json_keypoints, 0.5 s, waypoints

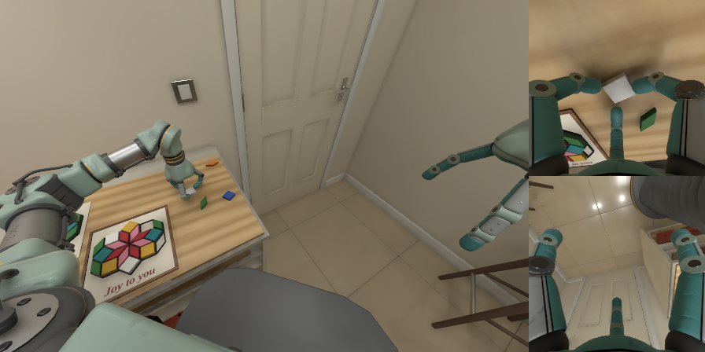R 361 -255 298, 0 0 -100, 0 100 0, 142, tips 0 -82 147, 71 41 147, -71 41 147. L 463 424 23, 0 0 -100, 86 -50 0, 44, tips 0 30 133, 26 -15 133, -26 -15 133. Base. Camera 105 23 524, 71 20 -68, 27 -96 0
{"right": {"points": [361.4, -254.9, 418.2, 360.9, -335.9, 298.2, 361.3, -173.8, 298.2], "thumb": [0.0, -81.8, 146.7], "index": [70.7, 40.8, 146.7], "middle": [-70.7, 40.8, 146.7]}, "left": {"points": [463.2, 424.3, 143.4, 490.3, 408.3, 23.3, 435.4, 440.4, 23.5], "thumb": [0.0, 29.6, 133.0], "index": [25.9, -14.9, 132.6], "middle": [-25.7, -15.3, 132.9]}, "base": [0.0, 0.0, 0.000]}

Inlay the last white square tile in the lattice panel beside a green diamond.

{"right": {"points": [361.7, -254.8, 418.1, 361.1, -335.9, 298.1, 361.4, -173.8, 298.1]}, "left": {"points": [463.2, 424.5, 137.8, 480.5, 414.0, 17.7, 445.0, 435.1, 17.8], "thumb": [0.0, 24.7, 131.6], "index": [19.4, -11.2, 131.2], "middle": [-18.9, -11.3, 131.5]}}
